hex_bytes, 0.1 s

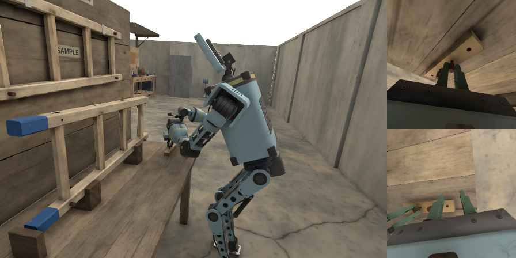R -152 519 1663, -43 90 -5, 6 8 99, 38. L -140 563 1519, -13 92 36, -94 -1 -34, 15. Base. Camera 620, 2 27 96, 100 -6 0

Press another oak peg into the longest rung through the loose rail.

800800800800800800A707F87FE7EB800800800FF0800800800
